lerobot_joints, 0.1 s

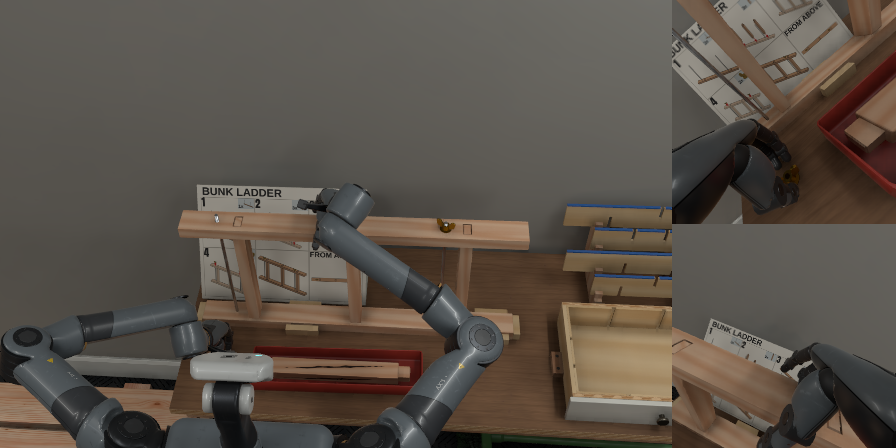R joints 76 56 -46 104 70 -78 70, 641 -61 353, 0 36 -93, 100 -1 -1, 60, tips 17 -6 123, 28 97 125, 6 44 75, -13 40 67. L joints 74 77 -90 115 -130 47 -111, 517 181 24, -1 0 -100, -100 9 1, 29, tips 17 -25 123, 26 -70 124, 6 -70 124, -13 -41 66. Torso joints 526. Base. Camera -587 -267 1692, 68 9 -73, 8 -100 -5
{"right_j1.pos": 76.0, "right_j2.pos": 55.6, "right_j3.pos": -45.7, "right_j4.pos": 103.8, "right_j5.pos": 70.5, "right_j6.pos": -78.3, "right_j7.pos": 69.6, "right_grip.pos": 62, "right_thumb_x.pos": 16.7, "right_thumb_y.pos": -5.7, "right_thumb_z.pos": 123.3, "right_index_x.pos": 28.2, "right_index_y.pos": 97.3, "right_index_z.pos": 124.8, "right_middle_x.pos": 5.6, "right_middle_y.pos": 43.7, "right_middle_z.pos": 75.0, "right_ring_x.pos": -13.1, "right_ring_y.pos": 40.4, "right_ring_z.pos": 66.8, "left_j1.pos": 73.9, "left_j2.pos": 77.2, "left_j3.pos": -89.9, "left_j4.pos": 115.2, "left_j5.pos": -130.1, "left_j6.pos": 47.1, "left_j7.pos": -110.6, "left_grip.pos": 30, "left_thumb_x.pos": 17.1, "left_thumb_y.pos": -24.9, "left_thumb_z.pos": 123.1, "left_index_x.pos": 25.6, "left_index_y.pos": -70.2, "left_index_z.pos": 124.4, "left_middle_x.pos": 5.6, "left_middle_y.pos": -69.5, "left_middle_z.pos": 124.1, "left_ring_x.pos": -13.1, "left_ring_y.pos": -40.6, "left_ring_z.pos": 66.1, "t1.pos": 526.5, "forward.pos": 0.0, "left.pos": 0.0, "turn_left.pos": 0.0}

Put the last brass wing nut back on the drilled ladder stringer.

{"right_j1.pos": 76.0, "right_j2.pos": 55.6, "right_j3.pos": -45.7, "right_j4.pos": 103.8, "right_j5.pos": 70.5, "right_j6.pos": -78.3, "right_j7.pos": 69.6, "right_grip.pos": 62, "right_thumb_x.pos": 16.8, "right_thumb_y.pos": -5.6, "right_thumb_z.pos": 123.3, "right_index_x.pos": 27.9, "right_index_y.pos": 97.5, "right_index_z.pos": 124.8, "right_middle_x.pos": 5.6, "right_middle_y.pos": 43.7, "right_middle_z.pos": 74.4, "right_ring_x.pos": -13.1, "right_ring_y.pos": 40.4, "right_ring_z.pos": 66.9, "left_j1.pos": 73.8, "left_j2.pos": 77.2, "left_j3.pos": -89.9, "left_j4.pos": 115.2, "left_j5.pos": -130.1, "left_j6.pos": 47.1, "left_j7.pos": -110.5, "left_grip.pos": 34, "left_thumb_x.pos": 17.0, "left_thumb_y.pos": -21.7, "left_thumb_z.pos": 123.6, "left_index_x.pos": 25.7, "left_index_y.pos": -72.0, "left_index_z.pos": 124.6, "left_middle_x.pos": 5.6, "left_middle_y.pos": -71.1, "left_middle_z.pos": 124.4, "left_ring_x.pos": -13.1, "left_ring_y.pos": -40.8, "left_ring_z.pos": 66.6, "t1.pos": 526.4, "forward.pos": 0.0, "left.pos": 0.0, "turn_left.pos": 0.0}
